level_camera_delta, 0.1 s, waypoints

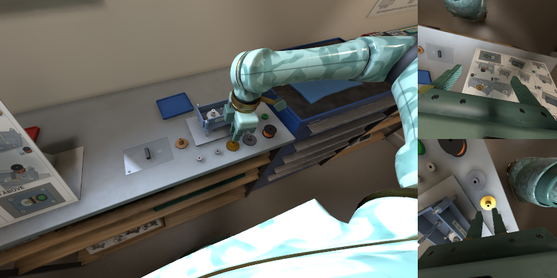R 81 389 291, -4 100 1, 14 1 -99, 22. L -422 173 88, 1 100 0, -94 1 -35, 110. Base. Head -21 55. Camera 1278, 0 82 57, 100 0 0

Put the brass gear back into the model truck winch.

R502523498500472495500 L499500499499499501500 B500500500
